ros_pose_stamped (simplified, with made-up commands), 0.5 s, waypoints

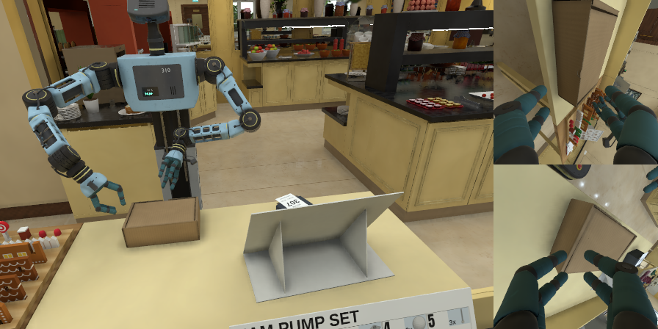R 528 -137 935, 3 55 -83, -44 75 49, 23, tips 18 -20 131, 19 20 131, -19 20 131, -19 -20 131. L 358 9 922, 79 -30 -54, 58 8 81, 81, tips 19 49 131, 19 -49 131, -19 -48 131, -19 49 131. Base. Camera 1434 212 1491, -89 10 -44, 13 99 -3
right_pose: {position: {x: 0.5283, y: -0.1373, z: 0.9346}, orientation: {x: -0.212, y: 0.933, z: 0.279, w: 0.079}}
right_gripper: {position: 0.0231}
right_thumb: {thumb_x: 0.0184, thumb_y: -0.0198, thumb_z: 0.1309}
right_index: {index_x: 0.0186, index_y: 0.0195, index_z: 0.1309}
right_middle: {middle_x: -0.0186, middle_y: 0.0196, middle_z: 0.1308}
right_ring: {ring_x: -0.0186, ring_y: -0.0200, ring_z: 0.1312}
left_pose: {position: {x: 0.3578, y: 0.0086, z: 0.9223}, orientation: {x: 0.644, y: 0.594, z: 0.216, w: 0.431}}
left_gripper: {position: 0.0814}
left_thumb: {thumb_x: 0.0189, thumb_y: 0.0489, thumb_z: 0.1311}
left_index: {index_x: 0.0186, index_y: -0.0487, index_z: 0.1311}
left_middle: {middle_x: -0.0186, middle_y: -0.0485, middle_z: 0.1310}
left_ring: {ring_x: -0.0186, ring_y: 0.0487, ring_z: 0.1311}
base: {forward: 0.0000, left: 0.0000, turn_left: 0.000}

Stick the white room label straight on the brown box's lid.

right_pose: {position: {x: 0.5546, y: -0.0844, z: 0.9454}, orientation: {x: -0.467, y: 0.855, z: 0.136, w: 0.180}}
right_gripper: {position: 0.0233}
right_index: {index_x: 0.0186, index_y: 0.0198, index_z: 0.1310}
right_middle: {middle_x: -0.0186, middle_y: 0.0193, middle_z: 0.1308}
right_ring: {ring_x: -0.0186, ring_y: -0.0199, ring_z: 0.1312}
left_pose: {position: {x: 0.3692, y: 0.2108, z: 0.9065}, orientation: {x: 0.528, y: 0.612, z: 0.414, w: 0.418}}
left_gripper: {position: 0.0817}
left_thumb: {thumb_x: 0.0189, thumb_y: 0.0492, thumb_z: 0.1312}
left_index: {index_x: 0.0186, index_y: -0.0487, index_z: 0.1308}
left_middle: {middle_x: -0.0186, middle_y: -0.0487, middle_z: 0.1310}
left_ring: {ring_x: -0.0186, ring_y: 0.0490, ring_z: 0.1311}
base: {forward: 0.0000, left: -0.0001, turn_left: 0.000}
